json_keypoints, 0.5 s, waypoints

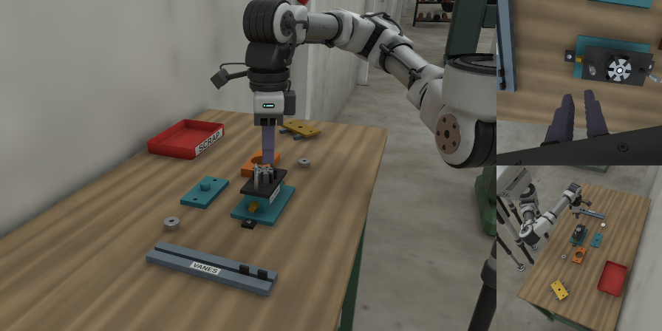R 567 48 1024, 0 1 -100, 34 -94 -1, 15. Base. Camera 347 662 1316, 35 -83 -43, -92 -38 -2
{"arm": {"points": [567.2, 47.5, 1144.4, 561.2, 64.7, 1024.5, 573.1, 32.1, 1024.2]}, "base": [0.0, 0.0, 0.000]}

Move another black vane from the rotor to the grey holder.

{"arm": {"points": [570.6, -25.9, 1109.4, 562.0, -10.8, 989.4, 579.3, -40.9, 989.4]}, "base": [-0.1, 0.0, 0.000]}
